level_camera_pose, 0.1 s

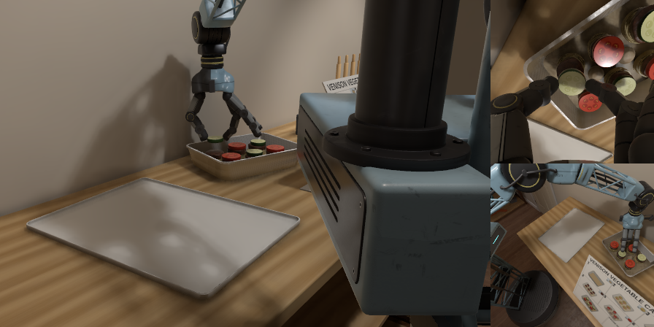R -77 301 1210, 4 100 0, 100 -4 2, 39, tips 0 -33 176, 30 119 162, 0 30 178, -30 114 165. Camera 398, 1 31 95, 100 -2 0
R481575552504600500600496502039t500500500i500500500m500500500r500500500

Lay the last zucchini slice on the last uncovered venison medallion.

R480579553504600501600496502024t500502499m500497499
